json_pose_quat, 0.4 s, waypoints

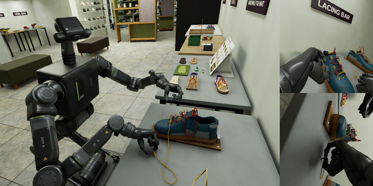R 529 -155 19, 64 -42 -64, 55 84 0, 0, tips 19 38 106, 23 52 107, 7 45 63, -11 43 56, -22 42 51. L 571 84 150, 21 -83 -51, -91 1 -41, 4, tips 18 -33 107, 18 -61 108, 6 -43 74, -10 -40 66, -21 -39 59. Base. Camera 668 -660 607, -31 82 -47, 94 32 -6
{"right": {"position": [0.529, -0.155, 0.019], "rotation": [0.406, 0.259, 0.868, -0.123], "gripper": 0.000, "thumb": [0.019, 0.038, 0.106], "index": [0.023, 0.052, 0.107], "middle": [0.007, 0.045, 0.063], "ring": [-0.011, 0.043, 0.056], "little": [-0.022, 0.042, 0.051]}, "left": {"position": [0.571, 0.084, 0.150], "rotation": [0.198, 0.537, -0.684, 0.452], "gripper": 0.004, "thumb": [0.018, -0.033, 0.107], "index": [0.018, -0.061, 0.108], "middle": [0.006, -0.043, 0.074], "ring": [-0.010, -0.040, 0.066], "little": [-0.021, -0.039, 0.059]}, "base": [0.000, 0.000, 0.000]}

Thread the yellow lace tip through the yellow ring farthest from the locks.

{"right": {"position": [0.530, -0.156, 0.018], "rotation": [0.405, 0.259, 0.868, -0.123], "thumb": [0.020, 0.046, 0.102], "index": [0.021, 0.044, 0.102], "little": [-0.021, 0.042, 0.050]}, "left": {"position": [0.571, 0.083, 0.150], "middle": [0.006, -0.043, 0.075], "little": [-0.021, -0.039, 0.060]}}
